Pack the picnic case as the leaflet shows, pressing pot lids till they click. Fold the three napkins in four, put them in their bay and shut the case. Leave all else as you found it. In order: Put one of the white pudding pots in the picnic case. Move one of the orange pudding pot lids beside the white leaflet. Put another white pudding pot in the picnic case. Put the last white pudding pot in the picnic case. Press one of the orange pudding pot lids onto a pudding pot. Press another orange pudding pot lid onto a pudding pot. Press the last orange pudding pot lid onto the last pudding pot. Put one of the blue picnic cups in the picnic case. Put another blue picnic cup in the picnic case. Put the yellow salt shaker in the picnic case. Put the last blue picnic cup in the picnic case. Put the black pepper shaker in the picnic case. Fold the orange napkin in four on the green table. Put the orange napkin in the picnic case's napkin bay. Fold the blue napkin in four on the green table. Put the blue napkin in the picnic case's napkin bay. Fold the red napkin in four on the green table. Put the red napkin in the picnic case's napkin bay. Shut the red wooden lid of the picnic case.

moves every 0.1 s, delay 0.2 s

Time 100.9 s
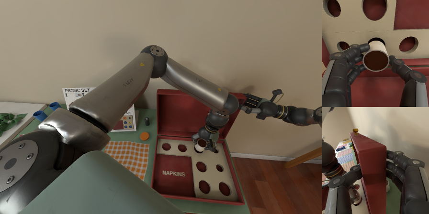C546 R592597349409505542542515589032t500474645i523524647m500524647r477524647e625574244 L558648321500600500402500518047t500534645i523481647m500469646r477479646e494542337 E532546

Ri500499500 L498499499
R497498499
hold
L498498500
R497499498
hold
L499501499
L499504499
L498506499
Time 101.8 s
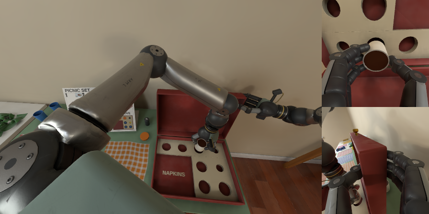C546 R592597349409505542542515589032t500474645i523524647m500524647r477524647e625574244 L558648321500600500402500518047t500534645i523481647m500469646r477479646e494542337 E532546

L498506499
L498506499
L499506499
L499507499
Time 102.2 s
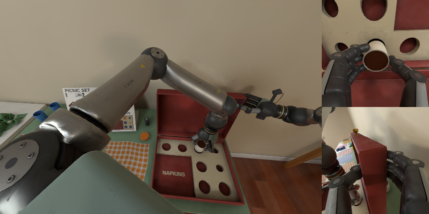C546 R592597349409505542542515589032t500474645i523524647m500524647r477524647e625574244 L558651321500600500402500518047t500534645i523481647m500469646r477479646e494544337 E532546

L499507500
L499506500
L499505499
Rm500499500 L498504499
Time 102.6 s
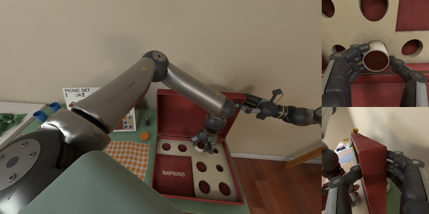C546 R592597349409505542542515589032t500474645i523524647m500524647r477524647e625574244 L558654321500600500402500518047t500534645i523481647m500469646r477479646e495547337 E532546

Ri500499499r500499500
hold
hold
Lt500494499i500503499m500504499r500504499
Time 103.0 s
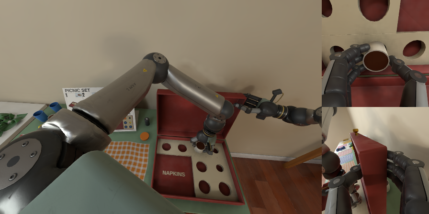C546 R592597349409505542542515589032t500474645i523524646m500524647r477524647e625574244 L558656321500600500402500518047t500534645i523481647m500470646r477479646e495547337 E532546

Lt500499500i500501500m500501500r500501500
Ri500499500 Lt500501500i500499500m500499500r500499500
hold
Lt500501500i500498500m500498500r500498500
Li500498500m500498500r500498500
Lt500505500i500494500m500495500r500494500
Lt500509500i500488500m500492500r500486500
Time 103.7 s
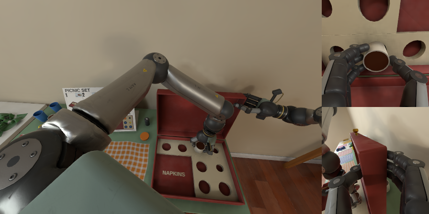C546 R592597349409505542542515589032t500474645i523524646m500524647r477524647e625574244 L558656321500600500402500518051t500536645i523479647m500468646r477477647e495547337 E532546

Lt500509500i500484500m500491500r500483500
Lt500506500i500485500m500494500r500487500
Ri500499500 Lt500502500m500498500r500494500
Lt500499500i500495500r500498500
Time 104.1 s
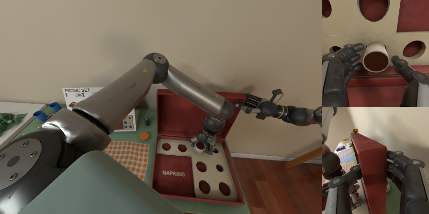C546 R592597349409505542542515589032t500474645i523524646m500524647r477524647e625574244 L558656321500600500402500518067t500544645i523465647m500460646r477462647e495548337 E532546

Lt500498500
Lt500497500
Rm500499499
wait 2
Rr500499500 L499493499t500503500i500496500m500497500r500496500
L499485499t500506500i500494500m500495500r500494500
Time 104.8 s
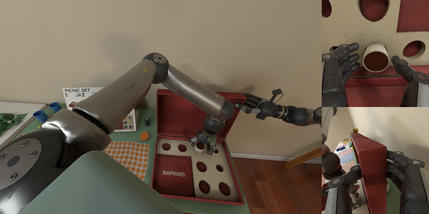C546 R592597349409505542542515589032t500474645i523524646m500524646r477524647e625574244 L558656321500600500402500518065t500542645i523460647m500459646r477460647e495547337 E532546

Rm500499500 L497478499
L493475498t500504500e494483501
L486474496500501500500
L480475494500502500500r500499500
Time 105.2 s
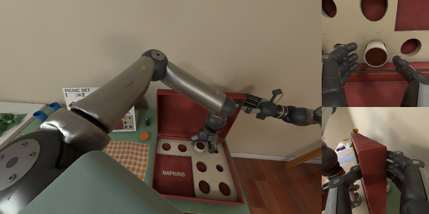C546 R592597349409505542542515589032t500474645i523524646m500524646r477524647e625574244 L557649320500600500402500518073t500546645i523455647m500455646r477455647e493542337 E532546

Rm500499500 L470478492500503500500
Ri500499500 L461482491500503500500
L456487492499503500500
Rr500500499 L452490495499503500500e461491509
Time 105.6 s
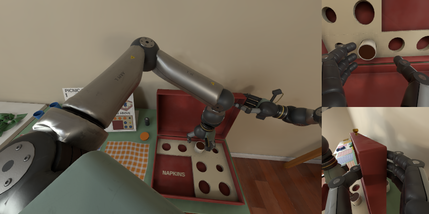C546 R592597349409505542542515589032t500474645i523524646m500524646r477524647e625574244 L547639318500600501402500522075t500547645i523454647m500455646r477454647e482535341 E532546

L449493498500503501500e459492508
L449495499500503501500e457496507
Rm500498500 L449496499499503500500e454497504
L449496500499503500500e451499502
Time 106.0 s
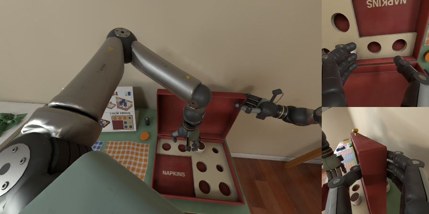C546 R592597349409505542542515589032t500474645i523524647m500524646r477524646e626574244 L526635316500600501403500526075t500547645i523454647m500455646r477454647e463532344 E532546

L451496502500503501500
Rm500499500r500500501 L453497505500503501500
L455497508500504501500
L456496511500505500500
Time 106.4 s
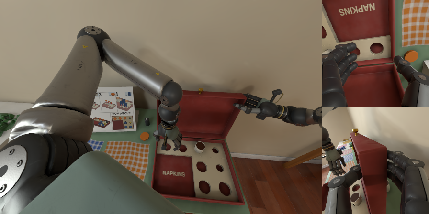C546 R592598349409505542542515589031t500474645i523524647m500524647r477524646e626574244 L504634317500600500405500531075t500547645i523454647m500455646r477454647e440532344 E532546

L457496512500505500500
Ri500500501 L458497512500505501500e449508482
Ri500501500 L461497514500505501500e455508479
Ri500500499 L466497516500505501500
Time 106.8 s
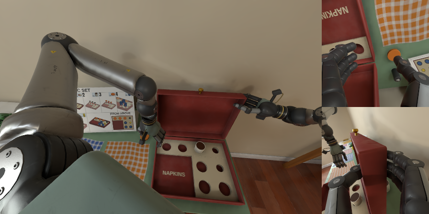C546 R592597349409505542542515589032t500474645i523524647m500524647r477524647e626574244 L485633322501600500407501537075t500547645i523454647m500455646r477454647e415536337 E532546

Ri500500499 L477497520500505500500
L489498524500504501500
R499498493503500500500m500499500 L499499526501504501500
R499497487505500500500 L505499526501504500500
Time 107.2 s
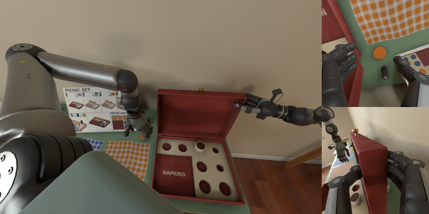C546 R593597349409506542542515589032t500474645i523524646m500524647r477524647e626574245 L473631331501600500410501544075t500547645i523454647m500455646r477454647e402540330 E532546

R499496480508500500500i500499500m500499500 L507499526501504500500
R498495475510500499500 L507499525501504500500
R498496473511500498500 L506499525500504500500e515494508
R498497473511500499500 L507498526500504500500e515491508
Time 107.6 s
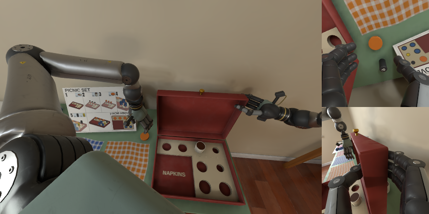C546 R592596343409502542543506590032t500474645i523525646m500524647r477525647e629579235 L474631343500600500413500550075t500547645i523454647m500455646r477454647e405539332 E532546

R497498474511500499500 L508499526501504500500
R497499475512500499500i500498500e505509474 L509500525501505500500
R497500475512499499500 L513501523500507500500
R497501474511499499500 L518502521500509500500
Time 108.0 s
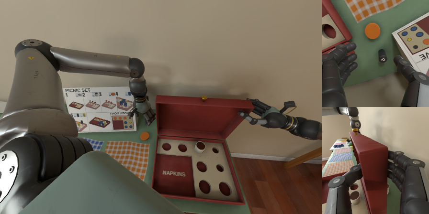C546 R591595332410497543543490590032t500474645i523525646m500524647r477525647e632585222 L477632355500600500417500556075t500547645i523454647m500455646r477454647e411537335 E532546

R497503474511500499500 L523504518501511500500
R498504475511500499500m500500499 L527505514501513500500
R498504475511500499500 L530506512501514500500
R497505475511499499500 L531506512500514500500
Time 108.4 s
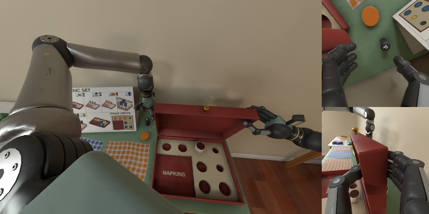C546 R590596321410491542542474587032t500474645i523524647m500524647r477525647e633589211 L486634364500600500426500567075t500547645i523454647m500455646r477454647e423536341 E532546

R497506476511499499500i500501500 L530506511500513499500
R497506478511500499500 L530507510501513499500
R497505483508500500500 L531508506501512500500e537500506
R498504488505500500500 L533508502500511500500e539499504
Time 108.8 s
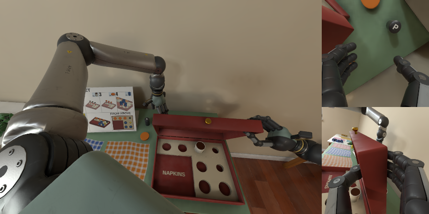C546 R589599311409485539542459581032t500474645i523524647m500524646r477525647e633591202 L499637370500600500442500581075t500547645i523454647m500455646r477454647e438536345 E532546

R499502493503499500500 L535509499500510500500e538503503
L535511496500508500500
L536512494501507499500
L535512492501507499500
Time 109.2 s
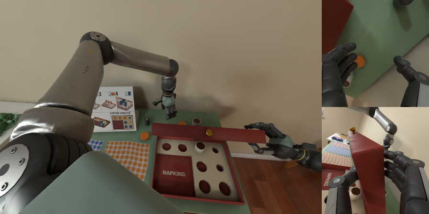C546 R588600307409482538542453578032t500474645i523524647m500524646r477525647e632591200 L515640371499600500456500590075t500547645i523454647m500455646r477454647e455537346 E532546

Rt500501500 L535512492500507500500
L533513493500507500500
L529514494500506499500
L521513495501504499500
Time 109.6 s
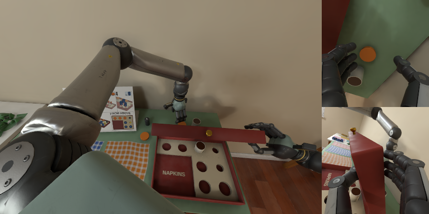C546 R588600307409483538542454578032t500474645i523524647m500524646r477525647e633591199 L531646368499600500466500594075t500547645i523454647m500455646r477454647e470541346 E532546

Rt500502500 L510513497
L502511499
L499507499
hold
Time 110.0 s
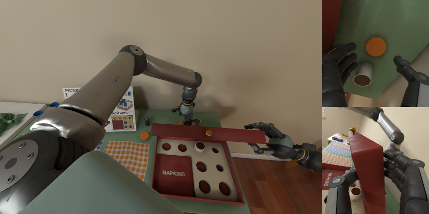C546 R588600307409482538542454578032t500474645i523524647m500524646r477525647e632591200 L539653367500600500471500596075t500547645i523454647m500455646r477454647e476546345 E532546

hold
hold
L498506500t500499500m500501500r500501500
L498513500t500495500i500502500m500503500r500502500
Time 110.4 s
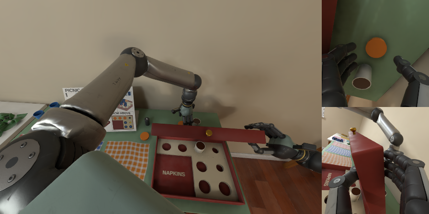C546 R588600307409482538542454578032t500474645i523524647m500524646r477525647e632591199 L539654367500600500471500596075t500547645i523454647m500455646r477454647e476546345 E532546

L498516500t500499500i500501500m500501500r500501500
L499516501t500497500i500502500m500502500r500502500e508509498
L499514500t500501500i500501500m500500501r500501500
Rt500502499 L498511500
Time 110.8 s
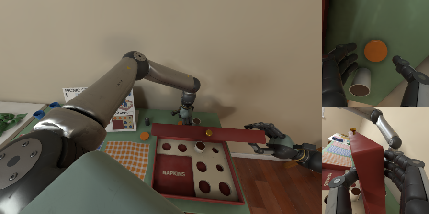C546 R588600307409482538542454578032t500474645i523524647m500524646r477525647e632591199 L539661367500600500471500596071t500545645i523455647m500456646r477456647e478550344 E532546

L498510499500501500500t500501500
L499509499
L499505499
R499499499
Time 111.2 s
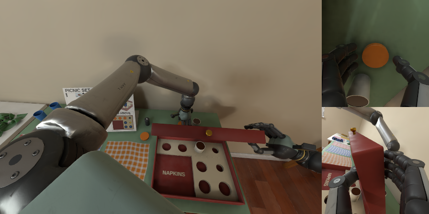C546 R588600307409482538542454578031t500475645i523524647m500524646r477525647e632591199 L539666367500600500472500596072t500546645i523456647m500456647r477456647e479553344 E532546

Rt500501500 L499499500
hold
Lt500498500i500501500m500501500r500502500
Lt500495500i500505500m500504500r500505500
hold
Lt500495500i500505500m500505500r500505500
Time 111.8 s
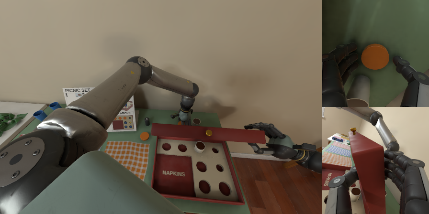C546 R588600307409482538542454578031t500475645i523524647m500524646r477525647e632591199 L538666367500600500472500596071t500545645i523456647m500456647r477457647e479553344 E532546

Lt500495500i500505500m500505500r500505500
Lt500495500i500505500m500505500r500505500
Lt500495500i500505500m500505500r500505500
Lt500495500i500505500m500505500r500505500
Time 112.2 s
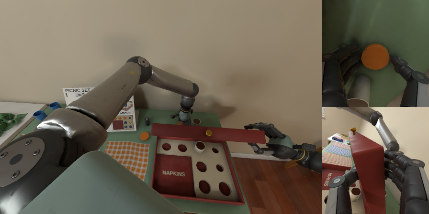C546 R588600307409482538542454578031t500475645i523524647m500524646r477525647e632591199 L538666367500600500472500596060t500540645i523462647m500462647r477463647e479553344 E532546

Lt500495500i500505500m500506500r500505500
Rt500501500 Lt500501500i500505500m500501500r500505500
Rt500500501 Lt500501500i500506500m500500499r500505500
Li500506500r500505500
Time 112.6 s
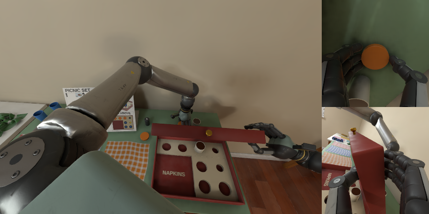C546 R588600307409482538542454578031t500475645i523524647m500524646r477525647e632591199 L538666367500600500472500596054t500536645i523468647m500465647r477468647e479553344 E532546

Li500506500r500505500
Rt500501500 Li500506500r500505500
Rt500501499 Li500506500r500500499
Lt500497499i500501499m500501500r500501499
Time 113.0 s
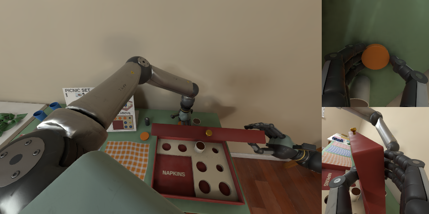C546 R588600307409482538542454578032t500474646i523524647m500524646r477525647e632591199 L538666367500600500472500596056t500538645i523474647m500464647r477473647e479553344 E532546

Lt500492499i500502499m500503500r500503499
Rt500501499 Lt500488498i500504498m500505499r500506499
Lt500488498i500506498m500505499
Li500507498m500506499r500507499
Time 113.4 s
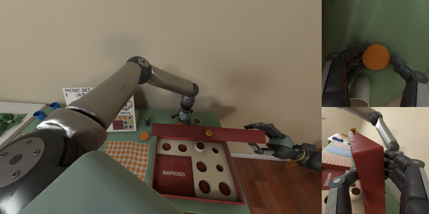C546 R588600307409482538542454578032t500474645i523524647m500524646r477525647e632591199 L538666367500600500472500596054t500537645i523475647m500465646r477473646e479553344 E532546

Lt500489498
hold
Rt500501500 Li500506499
L499498499
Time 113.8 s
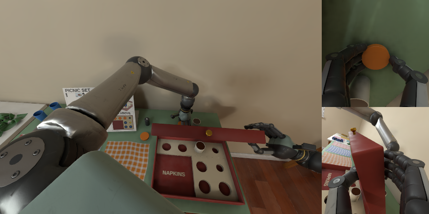C546 R588600307409482538542454578032t500474645i523524647m500524646r477525647e632591199 L538666367500600500472500596053t500537645i523475646m500466646r477474647e479553344 E532546

L498493500
L497486500
L496479500
L494475501
L491474502500499500500
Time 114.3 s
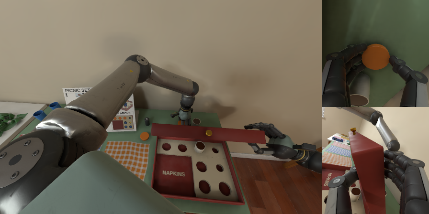C546 R588600307409482538542454578032t500474645i523524647m500524646r477525647e632591199 L538662367500600500472500596053t500537645i523475647m500466646r477474647e477550345 E532546

L487475502500497500500
L479479503500495500500
L470482505500493500500
L462487505499492500500e469489503
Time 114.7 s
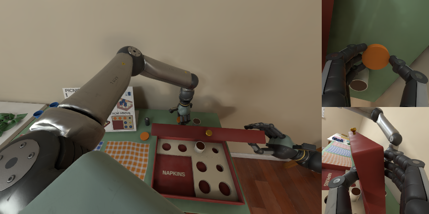C546 R588600307409482538542454578032t500474645i523524647m500524646r477525647e632591199 L534651368500600501469499595053t500537645i523475647m500466646r477474647e469543346 E532546

L458489505499490500500
L457489505500489500500
Rt500501500 L457490505500489500500
L457492501500488500500
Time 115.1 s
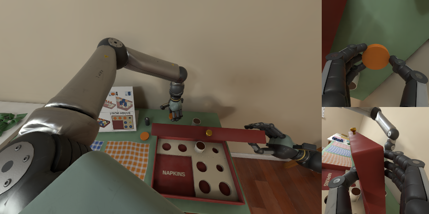C546 R588600307409482538542454578032t500474645i523524647m500524646r477525647e632591199 L517645371500600500456500590053t500537645i523475647m500466646r477474647e452539347 E532546

L458493496500486500500
L461495489500484501500
L465497484499482501500
L467498483500482500500e469502492
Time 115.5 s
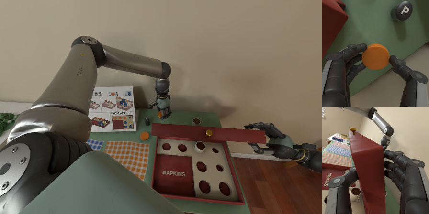C546 R588600307409483538541454578032t500474645i523524647m500524646r477525647e633591199 L499642370500600501439500579053t500537645i523475647m500466646r477474647e434539345 E532546

L467498483500482500500e468501490
L467498483500482500500
L468499483500483500500
L467502481500483500500
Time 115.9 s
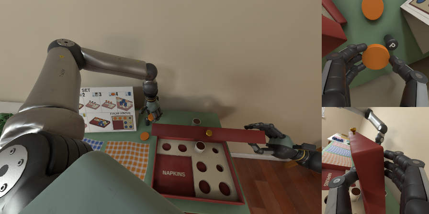C546 R588600307409483538541454578031t500474645i523524647m500524646r477525647e633591200 L485642363500600500420500559053t500537645i523475647m500466646r477474647e419540340 E532546

L467505480500483500500
L468509479499485501500
L470513480499487501500
L470515480500487500500
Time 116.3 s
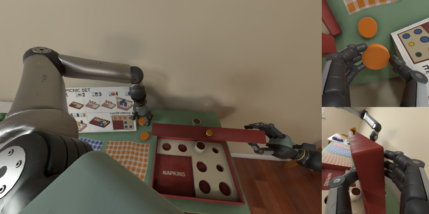C546 R588600307409483538541454578031t500474645i523524647m500524646r477525647e633591200 L470643355501600501407500537053t500537645i523475647m500466646r477474647e404545332 E532546

L472515481500487500500
L477515484500490500500
L482516489500494500500
Rt500501501 L487518494500496501500
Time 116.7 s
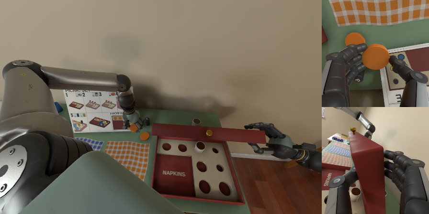C546 R589600307409483538541454578031t500475645i523524647m500524646r477525647e633591200 L458650347500600500402500518053t500537645i523475647m500466646r477474647e393551324 E532546

Re500500502 L490518497500497501500e497509497
L494515498500499500500
L496512499
Rt500501499 L498506500
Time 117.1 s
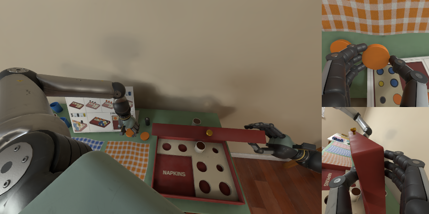C546 R589600307409483538541454578031t500474646i523524647m500524646r477525647e633591200 L452658345499600500401499513053t500537645i523475647m500466646r477474647e391555322 E532546

hold
hold
hold
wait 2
L501499499
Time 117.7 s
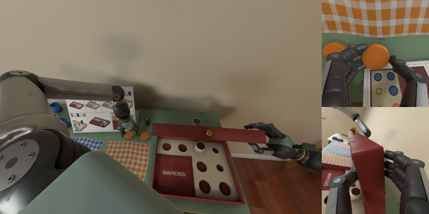C546 R589600307409483538541454578031t500475645i523524647m500524646r477525647e633591200 L452661345500600500401500513053t500537645i523475647m500466646r477474647e391555322 E532546

Rt500500499 L502499499
hold
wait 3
Rt500500501 L499503499
L499506499
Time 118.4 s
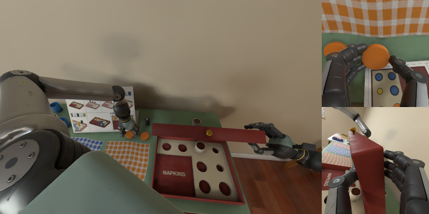C546 R589600307409483538541454578031t500474644i523524647m500524646r477525647e633591200 L452661345500600500401500513053t500537645i523475647m500466646r477474647e392555322 E532546

L500507498
L500508498
L499507499
L499506499
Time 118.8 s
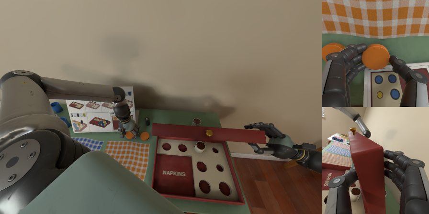C546 R589600307409483538541454578032t500474645i523524647m500524646r477525647e633591200 L452664345500600500401500513053t500537645i523475647m500466646r477474647e392556323 E532546

hold
hold
L500499499
hold
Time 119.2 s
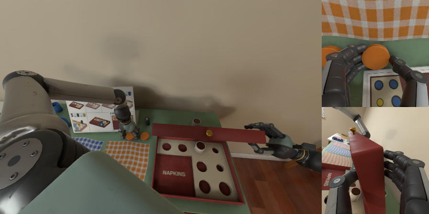C546 R589600307409483538541454578032t500474645i523524647m500524646r477525647e633591200 L452666345500600500401500513053t500537645i523475647m500466646r477474647e393556323 E532546

Lt500491499i500504499m500504500r500505499
Rt500501499 Lt500497500i500502500m500501500r500502500
Lt500501500i500499500m500499500r500499500
hold
Rt500501500 Lt500501500i500499500m500499500r500499500
Lt500501500i500499500m500499500r500499500
Lt500503500i500497500m500497500r500497500
Lt500507500i500490500m500493500r500490500
Lt500508500i500485500m500492500r500485500
Lt500506500m500494500r500488500
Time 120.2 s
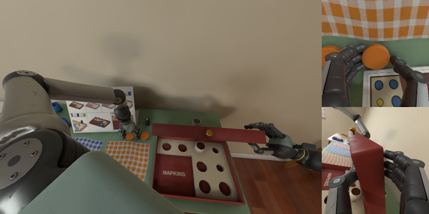C546 R589600307409483538541454578032t500474645i523524647m500524646r477525647e633591200 L452666345500600500401500513059t500540645i523472647m500463646r477471647e393556323 E532546

Lt500502500m500498500
Rt500501500 Lt500499500m500501500
Lt500498500m500501500
hold
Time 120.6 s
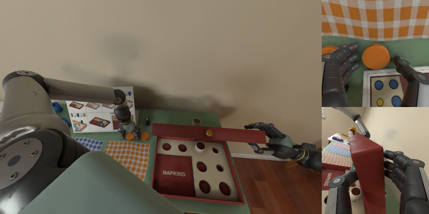C546 R589600307409483538541454578032t500474645i523524647m500524646r477525647e633591200 L452666345500600500401500513070t500545645i523459647m500457646r477458647e393556323 E532546

hold
L500493499
L500485499
L501478499
L503475500500501500500
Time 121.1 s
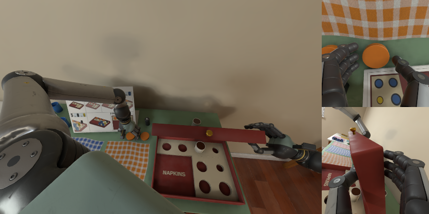C546 R589600307409483538541454578032t500474645i523524647m500524646r477525647e633591200 L452663345500600500401500513069t500544645i523458647m500458646r477458647e392556322 E532546

L508474503500503500500
L515475507500506500500
L523478512500509500500
L530479517500511500500
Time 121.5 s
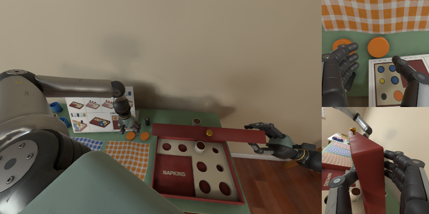C546 R589600307409483538541454578031t500475645i523524647m500524646r477525647e633591200 L456652347500600500402500518069t500544645i523458647m500458646r477458647e392554323 E532546

L534480518500512501500
L535481518500513500500
L536483518500515500500
L537487518500516500500e540484522
